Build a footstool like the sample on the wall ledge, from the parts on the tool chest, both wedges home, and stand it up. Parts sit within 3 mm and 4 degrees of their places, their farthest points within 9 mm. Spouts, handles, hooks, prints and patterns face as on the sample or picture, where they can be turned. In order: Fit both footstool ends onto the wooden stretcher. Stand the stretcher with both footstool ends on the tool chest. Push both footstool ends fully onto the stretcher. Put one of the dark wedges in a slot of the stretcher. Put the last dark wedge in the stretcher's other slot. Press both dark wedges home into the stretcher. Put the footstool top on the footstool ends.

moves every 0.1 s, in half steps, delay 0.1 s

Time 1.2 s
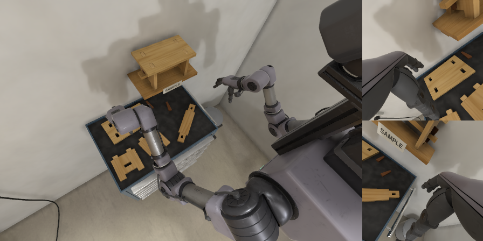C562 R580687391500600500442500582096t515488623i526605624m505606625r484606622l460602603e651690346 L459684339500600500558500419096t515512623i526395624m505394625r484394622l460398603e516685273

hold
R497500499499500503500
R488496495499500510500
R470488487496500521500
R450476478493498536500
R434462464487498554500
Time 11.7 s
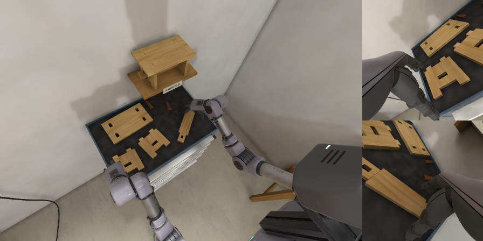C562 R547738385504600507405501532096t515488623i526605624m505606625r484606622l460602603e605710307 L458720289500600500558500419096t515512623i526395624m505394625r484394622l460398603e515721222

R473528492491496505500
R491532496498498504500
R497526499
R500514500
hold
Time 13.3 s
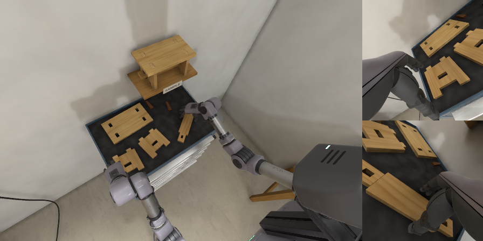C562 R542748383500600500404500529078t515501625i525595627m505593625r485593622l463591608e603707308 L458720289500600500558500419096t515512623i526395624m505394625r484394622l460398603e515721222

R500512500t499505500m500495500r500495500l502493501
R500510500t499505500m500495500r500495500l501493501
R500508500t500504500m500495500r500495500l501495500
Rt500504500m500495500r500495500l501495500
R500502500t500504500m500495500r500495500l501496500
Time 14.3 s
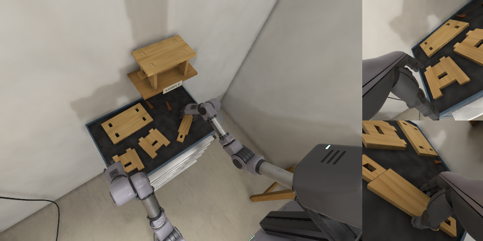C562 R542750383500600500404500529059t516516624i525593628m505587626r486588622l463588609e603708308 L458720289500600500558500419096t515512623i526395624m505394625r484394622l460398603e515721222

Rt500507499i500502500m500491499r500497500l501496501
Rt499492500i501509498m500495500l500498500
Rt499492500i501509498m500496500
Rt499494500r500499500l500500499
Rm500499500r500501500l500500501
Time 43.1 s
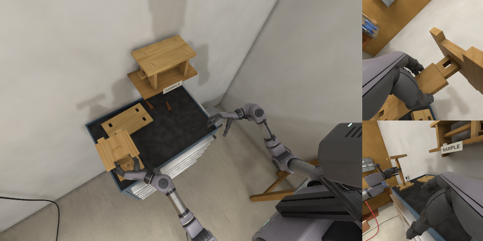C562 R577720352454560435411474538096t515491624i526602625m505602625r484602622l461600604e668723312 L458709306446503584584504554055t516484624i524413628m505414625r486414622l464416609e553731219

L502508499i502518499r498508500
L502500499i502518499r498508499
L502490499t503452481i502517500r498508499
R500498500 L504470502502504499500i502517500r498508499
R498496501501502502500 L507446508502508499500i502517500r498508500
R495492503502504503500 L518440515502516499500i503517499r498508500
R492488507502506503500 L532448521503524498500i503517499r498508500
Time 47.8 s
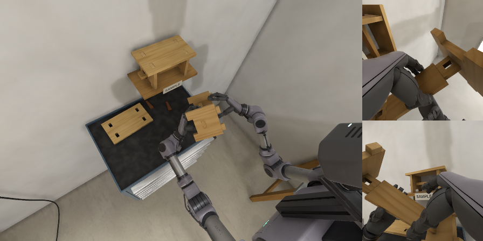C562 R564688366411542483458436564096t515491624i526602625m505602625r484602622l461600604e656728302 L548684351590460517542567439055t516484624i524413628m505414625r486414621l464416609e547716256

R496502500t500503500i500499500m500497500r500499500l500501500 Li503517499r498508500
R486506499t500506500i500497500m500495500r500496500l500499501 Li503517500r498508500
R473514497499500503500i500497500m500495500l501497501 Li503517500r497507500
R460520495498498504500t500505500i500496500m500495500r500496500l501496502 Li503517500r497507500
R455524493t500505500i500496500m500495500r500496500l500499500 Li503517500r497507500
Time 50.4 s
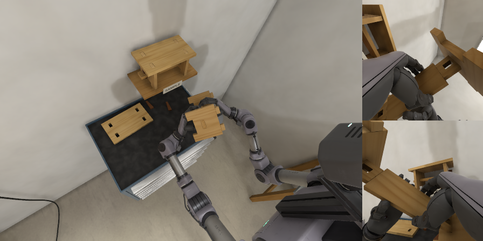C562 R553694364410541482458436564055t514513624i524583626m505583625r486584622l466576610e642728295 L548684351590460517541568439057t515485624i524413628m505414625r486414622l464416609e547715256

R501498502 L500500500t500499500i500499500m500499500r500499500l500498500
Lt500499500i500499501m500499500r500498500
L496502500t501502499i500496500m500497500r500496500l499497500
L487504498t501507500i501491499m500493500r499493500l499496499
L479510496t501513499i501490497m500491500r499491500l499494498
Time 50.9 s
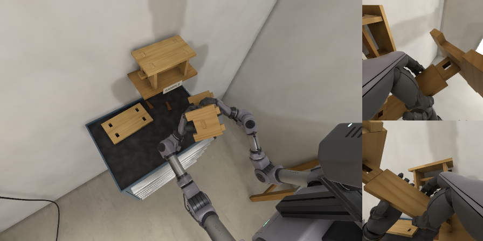C562 R553694365410541482458436564055t513512624i524582626m505583625r486584622l466576610e642728296 L547685350590460517541568440064t515489624i524409628m505410625r485410622l463412609e547715256

R502498503499500498500 L466518492497500502500t500515500i501488497m500490500r499490500l498491497
R509500511497502495500 L457526485493500504500t499514500i501490497m500490500r499490500l498491496
R528500533497504486500t508553480 L463534475487500510500t499510500m500492500r499492500l499493497
R546504552495508475500 L471542466479500516500t500504500m500496500r500497500
R557510564495510466500 L479540463477498520500m500500499l500499500
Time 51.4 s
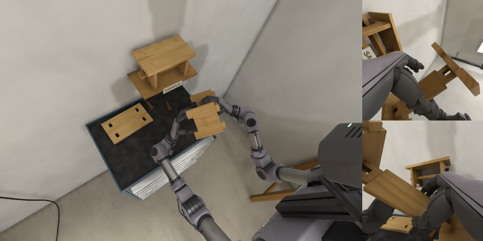C562 R556694369413547483455440566055t513512624i524582626m505583625r486584622l466576610e644728299 L539691346592466519538566435096t515509624i526398626m505395625r484395622l461400604e541715253

R554516563495512464500 L479536463475498521500i500496499m500502500r500502500
R548526560497514463500 L479532463475498521500m500502500r500502500
R537532553500514463500 L482528464476498518500
R527540551500514463500t509553479 L483528461476498518500m500501500
R518540547499514466500 L486524467478498517500
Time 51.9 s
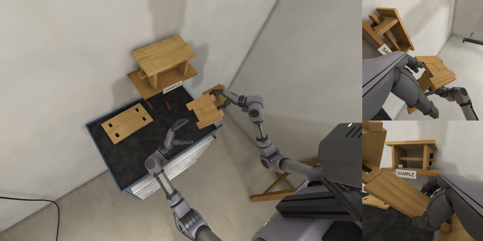C562 R570702385431572491446458573055t514512624i524582626m505583625r486584622l466576610e651723312 L534701337596488526528555422096t515508624i526394624m505397625r484397622l461401605e538722239

R507534537500512472500 L489516476485498513500
R502520524501508481500 L495508487491500508500
R499508510
R499500503
L500500500
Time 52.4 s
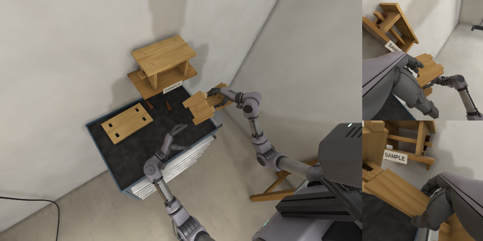C562 R572709392445583496445468577055t515512625i524582626m505583625r486583622l466576610e644720315 L532705332596499528525549416096t515508624i526394624m505397625r484397622l461401605e536724232

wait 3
Li500501500
R500496500 Li500502501
Li500502501
Li500503501
hold
Li500501500
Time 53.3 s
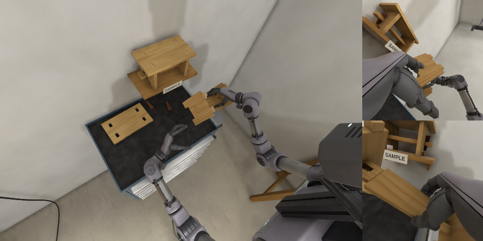C562 R572709392445583496445468577055t515512625i524582626m505583625r486583622l466576610e644720315 L532705332596499528525549416095t515508624i525399626m505397625r484397622l461401605e536723232

B499506500
B497520500
B495536500
B494547500
B493551499
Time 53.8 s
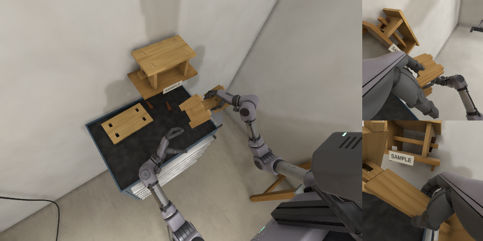C562 R565709385445583496445468577055t515512625i524582626m505583625r486583622l466576610e639720310 L525705325596499528525549416093t515508624i525402627m505397625r484397622l461401605e531723227

Rt506552479r500492499l500501500 B493547499
B495535499
B498518500
B499511500
B497518500
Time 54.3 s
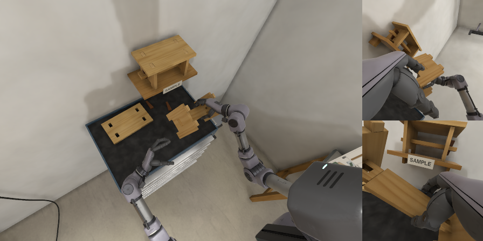C562 R551709372445583496445468577055t515512624i524582626m505583625r486583622l466576610e623720295 L511705312596499528524549416093t515508624i525402627m505397625r484397622l461401605e516723212

B495534500
B493546500
L494500497 B493551500
B494546500
B496534500
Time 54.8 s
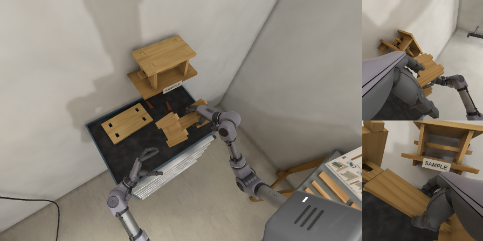C562 R536709358445583496445468577055t515512624i524582626m505583625r486583622l466576610e611720283 L497705299596499528524549416093t515508624i525402627m505397625r484397622l461401605e503723200

B498518500
B498511500
B497519500
B495535500
B494547500
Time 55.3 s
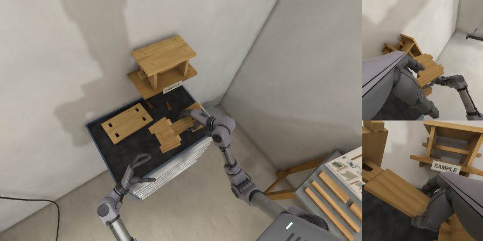C562 R529708351445583496445468577055t515512624i524582626m505583625r486583622l466576610e601720275 L489705292596499527525549416093t515508624i525402627m505397625r484397622l461401605e493723192

B493551501
B493546501
B495534500
B498517500
B499511500
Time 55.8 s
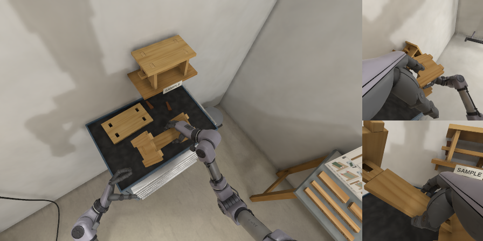C562 R511709335445583496445468577055t515512624i524582626m505583625r486583622l466576610e584720259 L471705275596499528525549416093t515508624i525402627m505397625r484397622l461401605e477723176

B497519500
B495535500
B493547500
B493551500
B494545500
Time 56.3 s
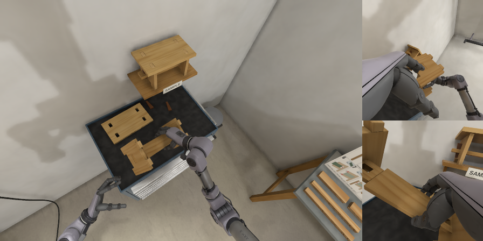C562 R499709324445583495445468577055t515512624i524582626m505583625r486583622l466576610e574720249 L460705264596499528525549416093t515508624i525402627m505397625r484397622l461401605e466723166

B496533500
B498517500
hold
hold
hold
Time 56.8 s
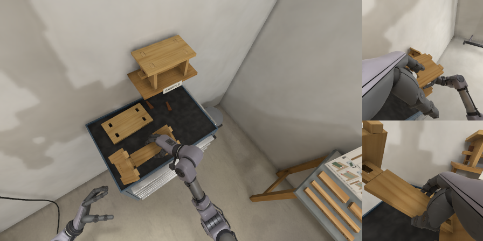C562 R490709316445583496445468577055t515512624i524582626m505583625r486583621l466576610e563720239 L451705256596499528525549416093t515508624i525402627m505397625r484397622l461401605e455723156

hold
hold
hold
R500500500
R498500501500500500500
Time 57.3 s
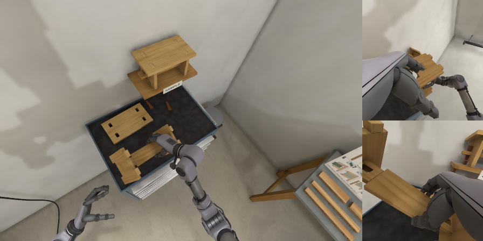C562 R491709317445583496445468577055t515512624i524582626m505583625r486583621l466576610e563720239 L452705257596499528525549416093t515508624i525402627m505397625r484397622l461401605e456723156

R499506507500502496500 L497504495497500502500
R498512517499506489500 L496508489492498507500
R496524530498512480500t505552480 L491514475484498512500
R494534538498516471500 L487518466478498517500
R495536540497518467500 L488520463476496518500
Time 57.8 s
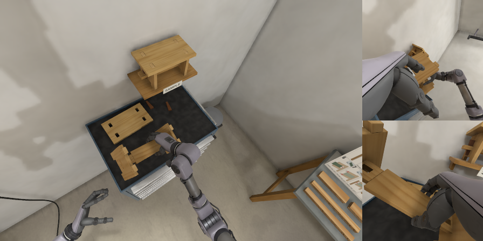C562 R491713321454589498447474581055t514512624i524582626m505583625r486583621l466577610e559719240 L450707253596507528523543412093t515508624i525402627m505397625r484397622l461401605e455724153

R497534536497516467500 L489520465476496518500
R502534536497516467500 L490520462476496518500
R504534535498518464500 L489520460474496519500
R504532532498518464500 L490520462476496518500
R503532526498516469500 L492518465478496517500
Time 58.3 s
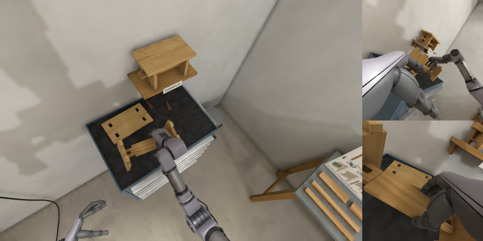C562 R492724331483599500455492589055t514512624i524582626m505583625r486583621l466577610e545712242 L447714243591530528521525405093t515508624i525402627m505397625r484397622l461401605e453725141

R504532519500512475500 L496514472482498513500
R501534511499508482500 L496508481489498509500
R501528506 L497504490
R499520503 L499500498498500501500
R501510502
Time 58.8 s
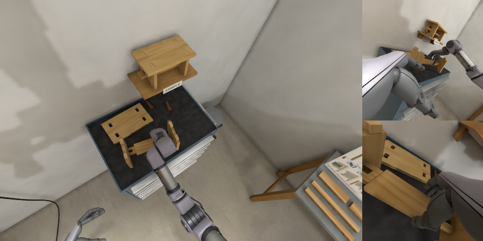C562 R493733334499600500461500592055t514512624i524582626m505583625r486583621l466577610e539708243 L446717237588540526521516404093t515508624i525402627m505397625r484397622l461401605e452725135

hold
L500500500
Rt507552480r500492500
hold
hold
R498500501
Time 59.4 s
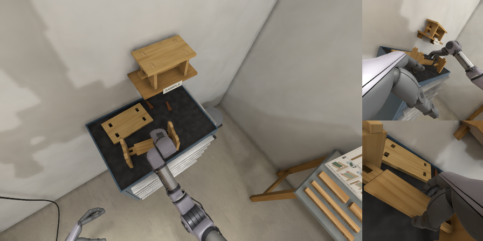C562 R493734334499600500461500592055t515512624i524582626m505583625r486583622l466577610e539708243 L446717237588541526521516404093t515508624i525402627m505397625r484397622l461401605e452725135

R498506501499500503500
R500512500498500504500
R501514502498500504500
R501512502
R501510502499500503500
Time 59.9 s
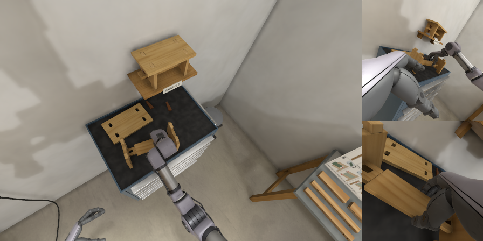C562 R493736334498600499461500592055t515512624i524582626m505583625r486583622l466577610e540709243 L446717237588541526521516404093t515508624i525402627m505397625r484397622l461401605e452725135

R500506500
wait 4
R500502500
R500504500
hold
hold
R500502500t504537491i499480497m500489498r500495500 L498500501t500497500m500503500r500502500
Rt501509500i500495500m500497500r500499500 Li500498499m500504500r500504500l500502501
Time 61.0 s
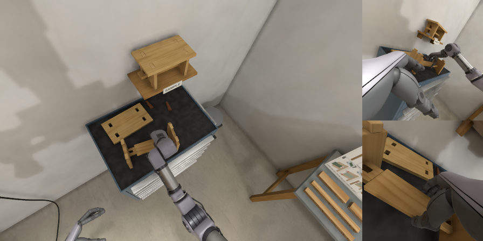C562 R493738334497600499461500592055t515512624i524582626m505583625r486583622l466577610e540709243 L446717237588541526521516404093t515508624i525402627m505397625r484397622l461401605e452725135

Rt500499500i500501500m500501500r500501500
Rl500501500 Lt500499500l500502501
Rt500501500i500501500m500501500r500501500l500502500 L500500500i500497498
R500498500t500500499i500501500m500501500r500501500l499502500 Li500496498
R500488500t500498499i500503500m500504500r500504500l499504500 Lt500498500i501492498m500501500
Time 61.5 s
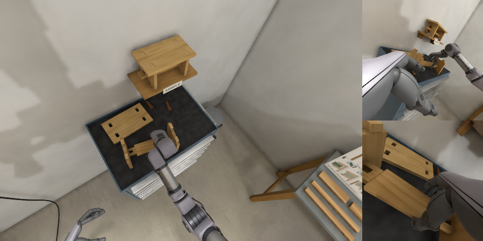C562 R493738334497600499461500592060t515509624i524584626m505585625r486585622l466577610e540709243 L446717237588541526521516404087t515505624i525405627m505401625r485401622l461403606e451725136

R500472500t500495499i501508500m500507500r499507500l499507500 Lt500492501i501495499m500502500
R499452498500498504500t500492500i501509500m500509500r499509500l498508500 L497500502t500501500i500496498m500500501
R496440498499498510500t500492501i501510500m500510500r499510500l498508499 L487498505499498503500i500501499m500499500
R494438494496496518500t500492501i501510500m500510500r499510500l498507498 L465496515500492504500t500503500m500499500
R492438491493492529500t500493501m500509500r499509500l498509497 L443494525501486506500t500501500i500501500
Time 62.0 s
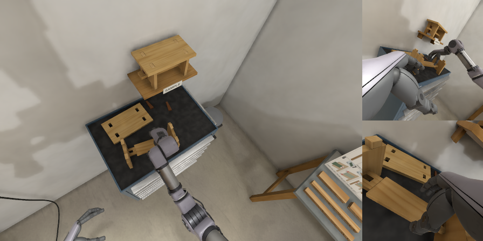C562 R493729334493600499460499592079t515501624i525595626m505595625r485595622l463588609e540708244 L445717238587541526521516404087t515504625i525401626m505402626r485401622l461403606e451725136

R492438486495490535500t500496500m500505500r500505500 L429490529501484506500
R495436487495490535500m500501500r500501500 L424484527502484508500
R495430482494490538500i500499500m500498500r500498500 L418480526503482510500
R496428484492490539500i500498500m500497500r500497500 L414478526503482510500
R496442481491492537500i500498500m500497500 L422484524501482506500
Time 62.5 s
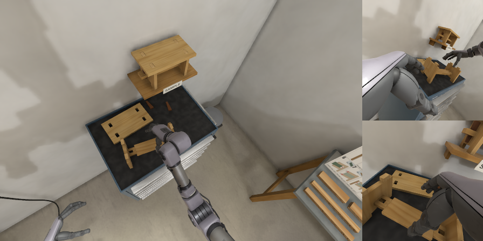C562 R490712330465593493455490589092t515495624i525601626m505602626r484602622l462596606e548709248 L426713245580546538533519408088t515504625i525402626m505401625r485401622l461403606e442720141

R497458483491492533500i500500499m500497500r500497500 L430488523500484504500
R497478486492494523500i500502498 L448496518502488503500
R498488492494496515500i500503498 L466498513501490502500
R498498497i500504498 L482502505
Ri500504498
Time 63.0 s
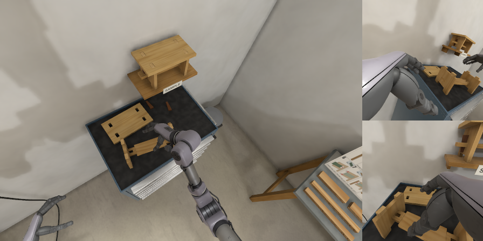C562 R488701326444582484452485587086t514495624i525594628m505599625r485599622l462596606e556711251 L410711250573548548544521413088t515504625i525402626m505401625r485401622l461403606e436715146

R500500500498500501500i500504498
R500500500i500504498
Ri500504498
Ri500504498
Ri500504498
Ri500505498 B502496497
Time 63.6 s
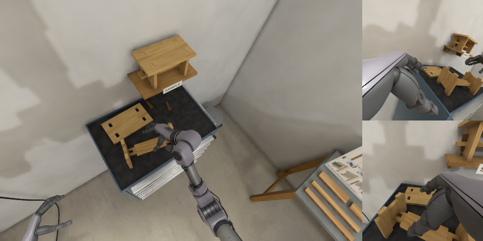C562 R488701326444581483452485587086t514495624i525594628m505598626r485599622l462596606e557711251 L409711251573549549544521413088t515504625i525402626m505401625r485401622l461403606e436715146

Ri501505498 B508486489
Ri500505498 B516473477
Ri500504498 L505498509 B522461466
Ri500504498 B526453460
Ri500504498 L504500502 B527452460
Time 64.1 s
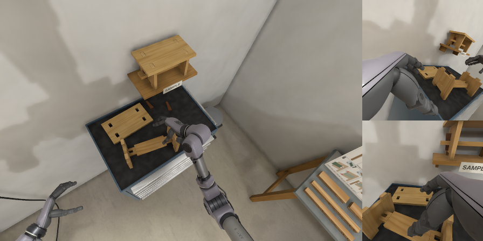C562 R503701339443581486458485589086t514495624i525594628m505598626r485599622l462596606e568711260 L419711268575549544539521410088t515504625i525402626m505401625r485401622l461403606e440715162

Ri500504498 B524457464
Ri500504498 B518467472
Ri500504498 B511481483
Ri500504498
Ri500505498
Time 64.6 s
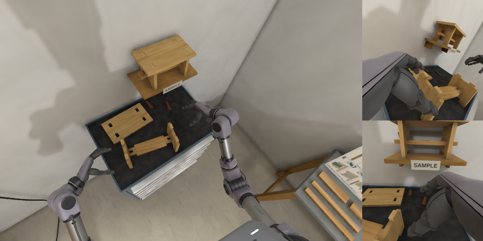C562 R535701362442581493468485594086t514495624i525594628m505598626r485599622l462596606e590711276 L444711302580548535528521406088t515504625i525402626m505401625r485401622l461403606e452715194

Ri501505498
Ri500505498
Ri500504498
Ri500504498
Ri500504498
